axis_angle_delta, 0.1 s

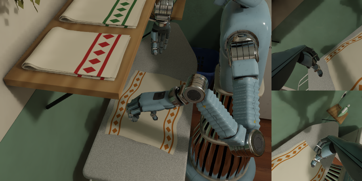R 395 62 1060, -2 55 -83, 17 -82 -55, 48, tips 16 57 128, 25 121 127, 6 121 127, -11 122 122, -27 125 106. L 365 421 1038, 1 0 -100, -100 3 -1, 48, tips 16 -57 128, 25 -121 127, 7 -121 127, -11 -122 122, -28 -125 106. Camera 216 1100 1832, 19 -70 -69, -97 -22 -4

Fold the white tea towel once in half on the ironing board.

right position: -1.5 0.0 -1.1; rotation: 0.05 0.35 -0.94 9.1; gripper: 4.8; thumb: 0.0 0.0 0.0; index: 0.0 0.0 0.0; middle: 0.0 -0.1 0.0; ring: 0.0 0.0 0.0; little: 0.0 0.0 0.0
left position: -1.3 0.2 -0.7; rotation: -0.04 0.03 -1.00 0.5; gripper: 4.8; thumb: 0.0 0.0 0.0; middle: 0.0 0.0 0.0; ring: 0.0 0.0 0.0; little: 0.0 0.0 0.0
